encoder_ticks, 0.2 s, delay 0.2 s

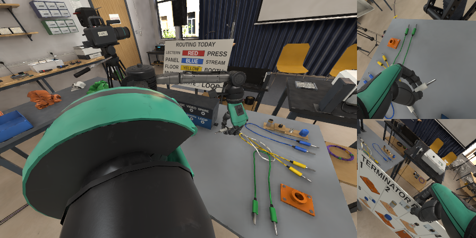R joints 137 45 -123 54 -42 80 141, 582 -330 372, -6 0 -100, 71 70 -4, 0, tips 16 40 125, 21 53 126, 6 51 123, -13 48 121, -27 48 108. L joints 93 86 -92 109 104 -81 -65, 379 379 87, -6 35 -93, -5 93 35, 9, tips 14 -34 125, 24 -59 125, 6 -59 125, -10 -43 56, -22 -42 51. Torso joints 275. Base. Head 69 37. Camera 72 81 480, 23 74 -63, 93 -36 -9
3607,2555,645,2660,1568,2959,3657,0,16,40,125,21,53,126,6,51,123,-13,48,121,-27,48,108,3105,3022,998,3283,3233,1132,1311,9,14,-34,125,24,-59,125,6,-59,125,-10,-43,56,-22,-42,51,275,0,0,2048,2833,2473

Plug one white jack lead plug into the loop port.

3609,2556,645,2661,1568,2958,3658,0,15,74,107,18,29,115,5,43,118,-12,45,120,-27,48,109,3094,3105,1028,3372,3167,1192,1712,0,17,-56,117,22,-49,122,5,-49,121,-11,-44,55,-22,-42,51,275,0,0,2048,2832,2473
